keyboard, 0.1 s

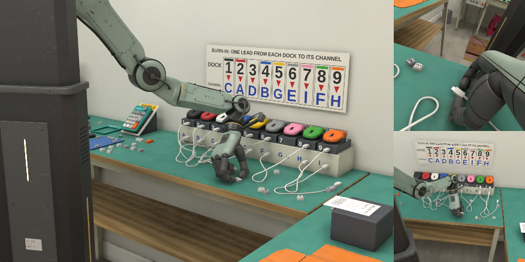R 129 554 1553, 28 93 -22, -69 4 -72, 11, tips 22 35 129, 23 77 130, 8 53 89, -13 49 79. Base. Camera 552, 0 24 97, 100 0 0

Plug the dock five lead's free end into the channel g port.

> x3 thumb 1 2 -1 index 1 -2 -1 middle 0 1 -2 ring 0 0 -2
